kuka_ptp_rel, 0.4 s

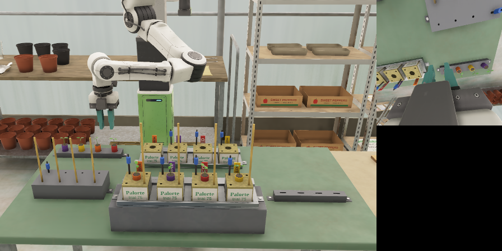R joints -47 69 89 112 -70 -99 -64, 713 -78 199, -1 0 -100, 1 -100 0, 26. Torso joints 583. Base. Camera 1903 263 738, -91 -3 -41, -4 100 0

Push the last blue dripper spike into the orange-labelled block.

PTP_REL {A1 15.11, A2 -0.40, A3 -2.77, A4 -13.55, A5 1.43, A6 2.22, A7 -1.33}
